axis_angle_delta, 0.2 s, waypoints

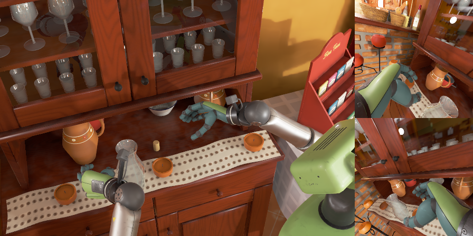R 578 -28 285, 28 77 -57, 95 -30 6, 71, tips 15 4 125, 21 90 125, 4 90 125, -12 91 122, -27 92 108. L 620 276 274, 65 -47 -59, -62 -78 -6, 35, tips 15 -22 124, 24 -72 125, 6 -73 125, -10 -40 65, -21 -39 59. Camera -146 556 1249, 57 -42 -71, -62 -78 -4

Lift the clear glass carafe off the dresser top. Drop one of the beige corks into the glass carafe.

right position: 3.3 3.4 -2.5; rotation: -0.62 0.72 -0.30 2.7; gripper: 7.1; thumb: 0.0 0.0 0.0; index: 0.0 0.0 0.0; middle: 0.0 0.0 0.0; ring: 0.0 0.0 0.0; little: 0.0 0.0 0.0
left position: 2.4 0.3 -4.9; rotation: 0.26 0.86 0.43 2.4; gripper: 3.9; thumb: 0.0 0.3 0.0; index: 0.0 -0.2 0.0; middle: 0.0 -0.1 0.1; ring: 0.0 0.0 0.1; little: 0.0 0.0 0.1
